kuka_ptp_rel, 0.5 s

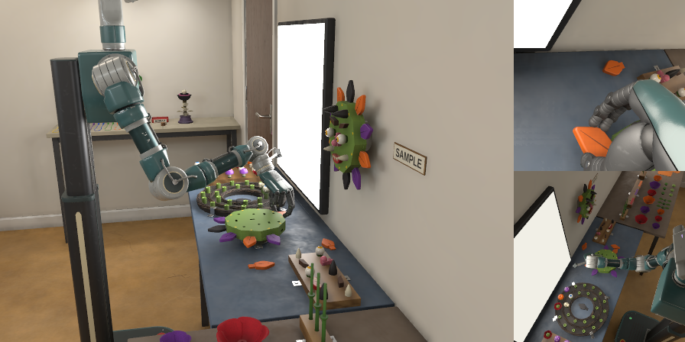R joints 21 13 -27 91 -15 -96 71, 552 -174 60, -3 -2 -100, 63 -78 -1, 31, tips 15 22 124, 23 66 125, 7 69 126, -10 43 55, -22 42 51. Torso joints 804. Base. Camera 217 -1596 626, 17 94 -28, 98 -18 -1

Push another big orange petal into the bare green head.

PTP_REL {A1 -0.79, A2 0.55, A3 0.28, A4 1.18, A5 0.14, A6 -0.21, A7 -0.14}
GRIP(15.7)
SET_thumb({thumb_x 0.5, thumb_y -4.3, thumb_z 0.7})
SET_index({index_x 0.0, index_y 1.5, index_z 0.3})
SET_middle({middle_x -0.3, middle_y 3.2, middle_z 1.3})
